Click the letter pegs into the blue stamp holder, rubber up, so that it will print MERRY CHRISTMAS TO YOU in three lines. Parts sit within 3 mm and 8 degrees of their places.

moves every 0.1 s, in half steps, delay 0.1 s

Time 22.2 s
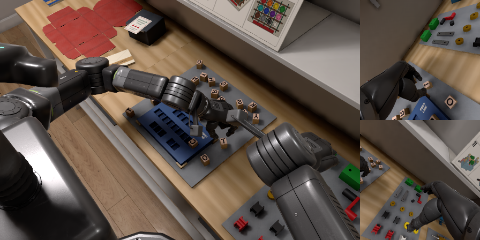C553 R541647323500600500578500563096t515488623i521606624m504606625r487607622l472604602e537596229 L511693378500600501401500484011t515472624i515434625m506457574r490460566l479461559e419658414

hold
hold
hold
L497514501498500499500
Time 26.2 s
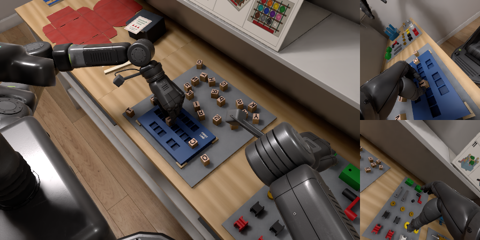C553 R541647323500600500578500563096t515488623i521606624m504606625r487607622l472604602e537596229 L470696399500600500435500576005t515467624i515439625m507455563r490457555l478458551e380647421

hold
hold
L498502499500498500500t503483494i503517494m500500501r500501502l500500501
Lt504471487i505528487m500500502
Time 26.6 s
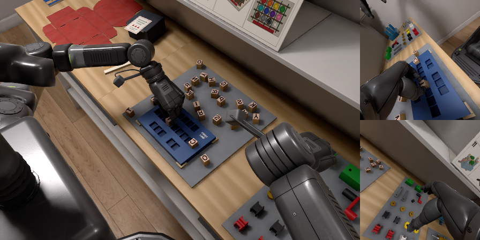C553 R541647323500600500578500563096t515488623i521606624m504606625r487607622l472604602e537596229 L470696399500600500435500576004t515467624i515439625m507455563r490457556l478458551e380647421

Lt505463482i507535481m500500501r500500501
L498502499t505464482i507536480
L498506499m500500499r500499499
L498510499l500500499
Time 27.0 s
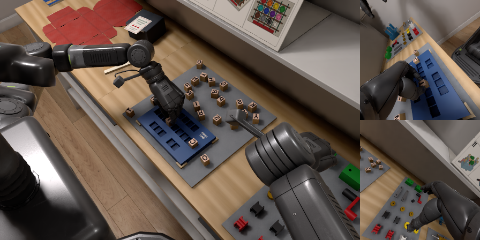C553 R541647323500600500578500563096t515488623i521606624m504606625r487607622l472604602e537596229 L470697399500600500434500575003t515465624i516439625m507455564r490457557l478458552e380647421

L497516501
L497518501
L496518500
L498516499
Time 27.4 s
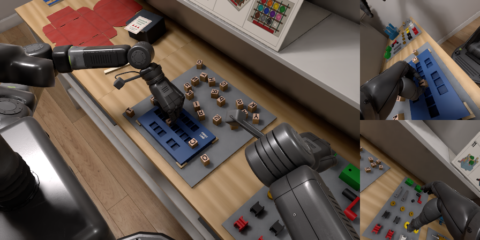C553 R541647323500600500578500563096t515488623i521606624m504606625r487607622l472604602e537596229 L470698399500600500434501575003t515465624i516439625m507455563r490457556l478458551e380647421

hold
L498514499
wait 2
L498506499499500502500t503481493i503520492
L498500499t500499500i500501500
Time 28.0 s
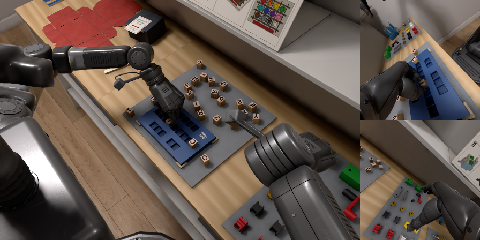C553 R541647323500600500578500563096t515488623i521606624m504606625r487607622l472604602e537596229 L470698399501600500434501575003t515465624i516439625m507455563r490457556l478458551e380647421

L500500500t500501500i500499500
Lt500501500i500498500
Lt500501500i500498500
L498496499t500502500i500498500
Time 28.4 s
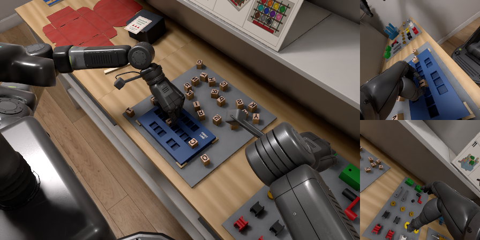C553 R541647323500600500578500563096t515488623i521606624m504606625r487607622l472604602e537596229 L470699400500600499434500575007t515468624i515436625m507455563r490457556l478458551e380648421

L498478499t500503500i500498500
L502462501500498500500
L512462507500494500500t501504500i500498500m500501504r500500503l500501501
L525472516500490500500m500502507r500502506l501502505
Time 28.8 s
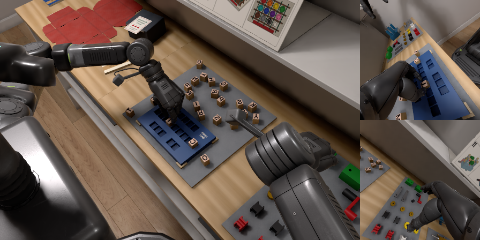C553 R541647323500600500578500563096t515488623i521606624m504606625r487607622l472604602e537596229 L471693400500600499433501574011t515471624i515434625m507456564r490457557l478459551e380646421

L544482532500484500500m499501509r500501504l501501504
L562488546500476500500t500501500m499500504r500502506l501502504
L579490560500470500500m500499504r500502503l501501504
L590494568503464499500m500500502r500502503l500501504e571500505
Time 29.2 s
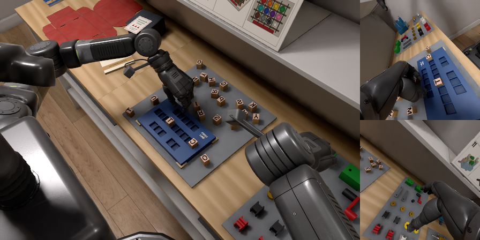C553 R541647323500600500578500563096t515488623i521606624m504606625r487607622l472604602e537596229 L483691409500600499422501563013t515473624i516433626m506457571r490459564l479461556e389647422

L595498571503462499500m500500502r500500502e577498502
L594502570503462499500m500500502e577498497
L581502561503468499500
L565504548503474499500
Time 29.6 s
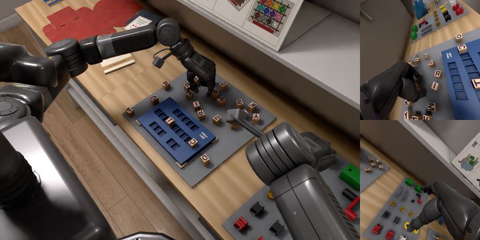C553 R541647323500600500578500563096t515488623i521606624m504606625r487607622l472604602e537596229 L501691423499600499409500542013t515473624i516433626m506457574r490460565l478461559e405647422

L544508532501482498500
L524510518501490498500
L509510509
L503506504503498499500
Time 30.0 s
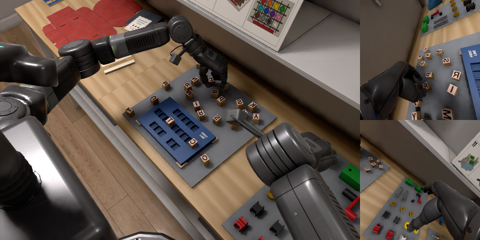C553 R541647323500600500578500563096t515488623i521606624m504606625r487607622l472604602e537596229 L508693428500600499406500534013t515473624i516433626m506457574r490459566l478461559e411648420

L498504499
hold
hold
hold
L498512499
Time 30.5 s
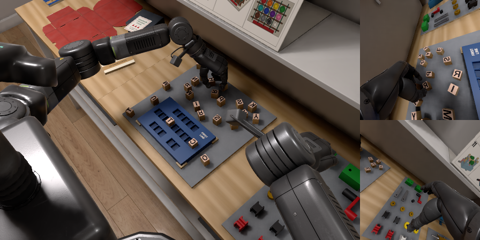C553 R541647323500600500578500563096t515488623i521606624m504606625r487607622l472604602e537596229 L508694428500600500406500533013t515473624i516433626m506457574r490459566l478461559e411648420

L498524499
L498528499
L500520500t500498500i500503500
L500512500t500496500i500505500
